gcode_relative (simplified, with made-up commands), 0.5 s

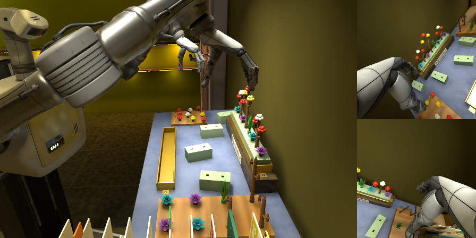R 648 67 380, 0 0 -100, 100 0 0, 104, tips 9 -10 133, 25 112 135, 7 113 135, -11 113 131. L 428 567 291, -1 -1 -100, -99 15 1, 79, tips 11 -4 134, 26 -100 136, 6 -99 135, -11 -43 71. Base. Camera 703 -601 586, -26 87 -42, 96 26 -5

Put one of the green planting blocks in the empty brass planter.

T1 G91 G1 X0.0 Y0.2 Z-0.3
T2 G91 G1 X64.9 Y30.5 Z-83.2 A0.1 B-0.2 C-19.0 S66.9
T2 M100 (thumb) 0.0 -4.1 -0.2
T2 M100 (index) -0.1 5.6 -0.3
T2 M100 (middle) 0.0 3.4 0.0
T2 M100 (ring) -0.8 -0.2 -1.1
